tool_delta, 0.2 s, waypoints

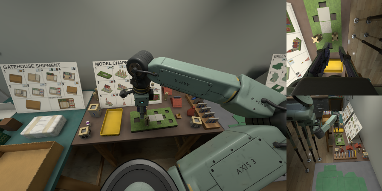R -7 376 285, 0 100 2, 4 2 -100, 27. Base. Head -5 43. Camera 1345, 0 68 73, 100 0 0

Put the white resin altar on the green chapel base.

R411496498499500537500 B500500500
